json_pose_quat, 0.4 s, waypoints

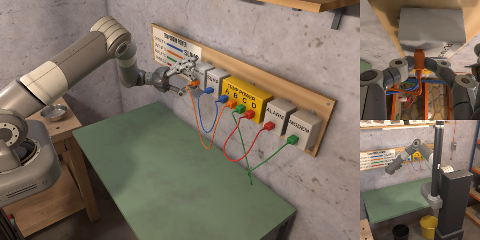R 760 133 362, 73 -68 -1, -1 -2 100, 11, tips 0 -19 175, 30 95 176, 0 15 177, -30 95 177. Camera 150 -733 887, 44 70 -57, 84 -54 -1
{"arm": {"position": [0.760, 0.133, 0.362], "rotation": [0.642, 0.656, 0.276, 0.287], "gripper": 0.011, "thumb": [0.000, -0.019, 0.175], "index": [0.030, 0.095, 0.176], "middle": [0.000, 0.015, 0.177], "ring": [-0.030, 0.095, 0.177]}}

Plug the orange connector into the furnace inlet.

{"arm": {"position": [0.778, 0.130, 0.363], "rotation": [0.641, 0.655, 0.276, 0.291], "gripper": 0.000, "thumb": [0.000, 0.008, 0.161], "middle": [0.000, -0.028, 0.151]}}
